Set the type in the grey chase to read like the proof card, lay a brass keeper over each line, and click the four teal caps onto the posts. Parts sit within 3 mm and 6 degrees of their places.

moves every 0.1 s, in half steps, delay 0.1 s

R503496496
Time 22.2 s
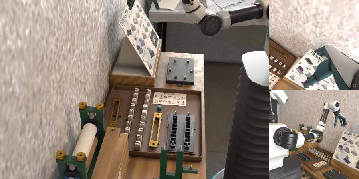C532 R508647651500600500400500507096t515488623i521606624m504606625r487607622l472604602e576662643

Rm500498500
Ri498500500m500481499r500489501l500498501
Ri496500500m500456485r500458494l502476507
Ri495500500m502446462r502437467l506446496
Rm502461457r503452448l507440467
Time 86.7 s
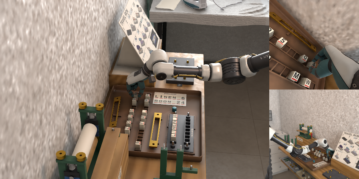C532 R498741623503599515401501514006t515530624i516560626m507544574r490540566l479539559e601700603

Ri502487496m500500497r500500497l501500497
Rm500500497r500500497
R504486498m500500497r500500497l501501498
R504468498m500500497r500500497l500500498
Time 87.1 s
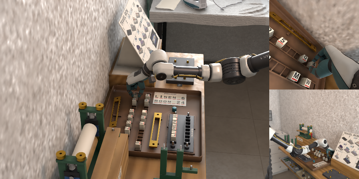C532 R498742623503599515401501514005t515532624i516559626m507544570r490540562l479540555e601700603

R506450495
R516442487m500500497r500501497l500500498
R527446479
R537456472m500500497l500501498
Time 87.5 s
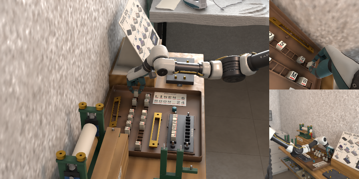C532 R500733621503599515401500514005t515531624i516559626m507544566r490540558l479540553e603698608

R545466465
R556480455m500501498r500501499l500501499
R568490444
R579496436
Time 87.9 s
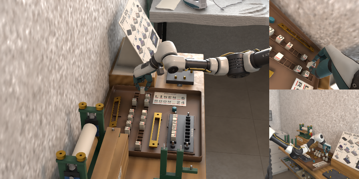C532 R507728615502599515401500514005t515531624i516559626m507544563r490541557l478541551e608698614

R586496428r499502499l500501500
R590496426
R590496426
R589496424
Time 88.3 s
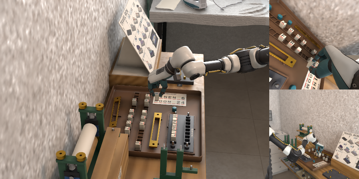C532 R525728600502599516401500514006t515531624i516559626m507545563r490543556l478542551e621698624

R589498424
R587498425
R579500432
R568504440
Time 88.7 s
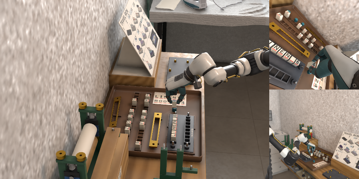C532 R541728588502599515401500514006t515531624i516559626m507545563r490543556l478542551e627703622

R554512452
R536518465
R519524481
R509530491
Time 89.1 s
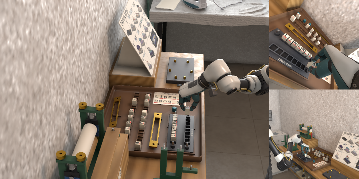C532 R552730578502599515401500514006t515531624i516559626m507545563r490543556l478542551e635718608

R503526496
hold
hold
hold
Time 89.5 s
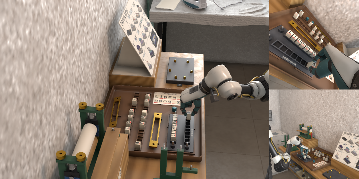C532 R553735578503599515401501514006t515531624i516559626m507545563r490543556l478542551e639721604

hold
hold
R498498496
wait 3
R500498496
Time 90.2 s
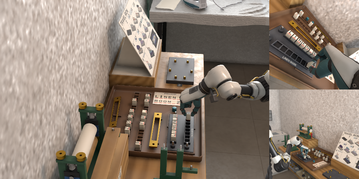C532 R553735577503599515401501514006t515531624i516559626m507545563r490543556l478542551e638721603

R498500496
R498504496
R498506496
R501508497
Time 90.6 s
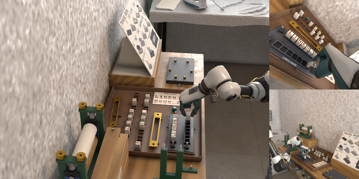C532 R552736577503599515401501514006t515531624i516559626m507545563r490543556l478542551e638721603

R501508497
R501508497
R501508497
R501508497
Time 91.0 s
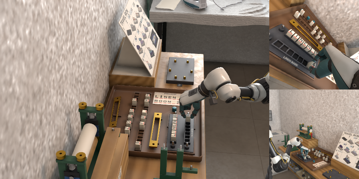C532 R552738577503599515401501514006t515531624i516559626m507545563r490543556l478542551e640722602

R501508497
R501508497
hold
hold
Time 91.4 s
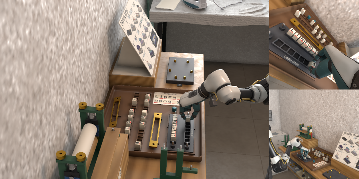C532 R553740577502599515401500514006t515531624i516559626m507545563r490543556l478542551e641723601

R499500498t501509498i502490497
Rt500503499i500497499
R499496498t500499500i500501500
R501492497t500497500i499503500
R498480496t500495500i499505500
R495470496t500493500i499509499m500498503r500498504l501498503
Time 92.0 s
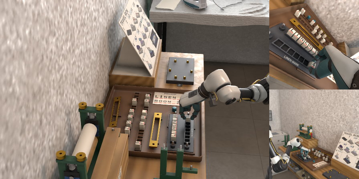C532 R552739577503599515401501514010t515528624i515561626m507545563r490543556l478542551e640722601

R483466489t500497500i500507499m500499504r500499504l500499503
R469474480497500499500t500501500i500503500m499499508r500498507l500499504
R447482467t500502500r500500504
R430488457496500500500t500501500m500500503r500500503l501498504
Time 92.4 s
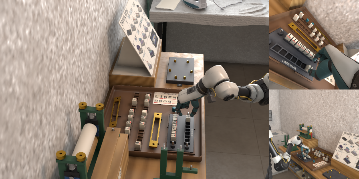C532 R548734575503599514401501514016t515525624i515569625m506543569r490541562l478541555e632724595

R414492448496500502500m500500502r500500502
R408496444495500503500m500500502r500500502l501499503
R403496444492500502500m500500502r500500502
R403496444492500502500m500500502
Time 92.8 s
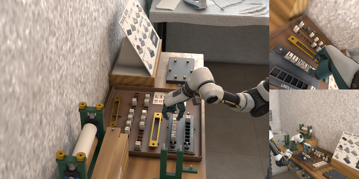C532 R531733565503599511401501514015t515525624i515569626m506543572r490541565l479539559e618723576

R403496444493500504500m500501502r500499501
R405498443493500504500
R403498444493500504500
R403496444493500504500
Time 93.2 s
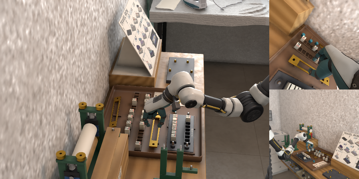C532 R511733554502600505401501513016t515525624i515569626m506544574r490540566l479539559e604715561

R407496447493500504500
R415496450493500504500
R429500458
R446506470
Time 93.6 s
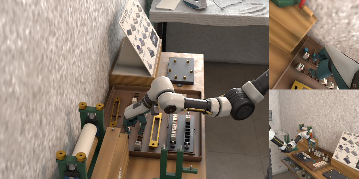C532 R493733543501600501401501513016t515525624i515569626m506544574r490540566l479539559e592703551

R467512481498502501500
R484516490
R495510496
R499502498499500503500
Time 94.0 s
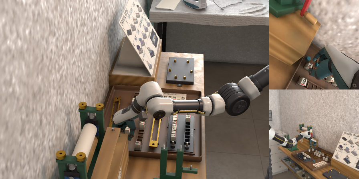C532 R486736540501600500401501514016t515525624i515569626m506544574r490540566l479539559e589697549

hold
hold
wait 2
R504496500
R505494502
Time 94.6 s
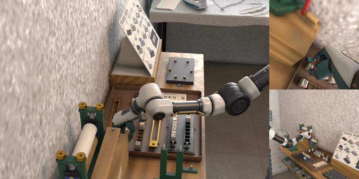C532 R486736539500600500401500514016t515525624i515569626m506544574r490540566l479539559e589698549

hold
R504496503
R503496501
hold
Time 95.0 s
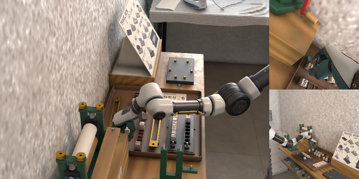C532 R486736540500600500401500514016t515525624i515569626m506544574r490540566l479539559e589698549

hold
R504510498t500504500i500494500
R504522498
R504526500t500504500i500494500
R504518500t500503500i501494500
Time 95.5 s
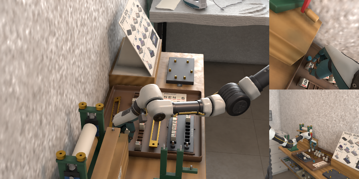C532 R486739540501600500401501514011t515528624i515564626m506544574r490540566l479539559e589698549

R504508500t500503500i501494500
R504502498t500501500i500498499
Rt500503499i500494498m500500499
Rt501508498i502490497m500500497r500500497l500501498
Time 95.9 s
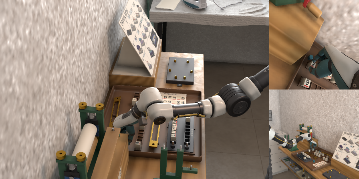C532 R486741540500600500401500514007t515530624i516560626m506544574r490540566l479539559e590699549

Rt501512497i502487496l501500497
Rm500500497r500500497l501500497
Rt501513496i502487495m500500497r500500497l501500498
R504488500m500500497r500500497l500500498
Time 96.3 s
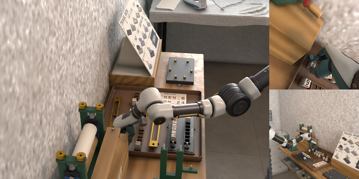C532 R486741540500600500401500514006t515531624i516559625m506544571r490540563l479539556e590699549

R504470500i502487496m500500497r500500497l500500498
R508450503
R517440507m500500497r500501497l500501498
R530446514
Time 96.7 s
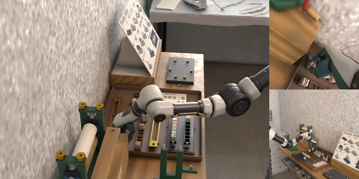C532 R487736540500600500401500514005t515531624i516559626m507544568r490540560l479539554e590700550

R541454519m500500497r500501498l500501498
R553468524
R566480531m500500497r500501499l500501499
R580490537
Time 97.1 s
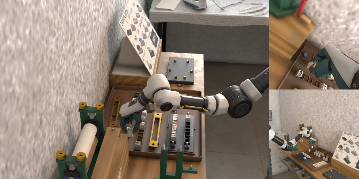C532 R494729544500600500401500514006t515531624i516559626m507544565r490541557l478541552e594705553

R593494544
R604496547m500501500r499501499
R606498551
R607498550
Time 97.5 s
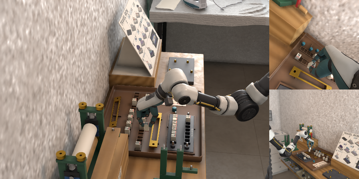C532 R511728552500600500401500514006t515531624i516559626m507545563r490542557l478541551e605716564

R606498551
R605496549
R603496550
R597498547
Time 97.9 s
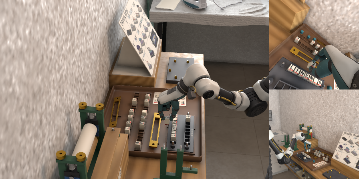C532 R532728562500600500401500514006t515531624i516559626m507545563r489542556l478541551e620723582

R587504541
R567510528
R543516518
R524524508499500498500
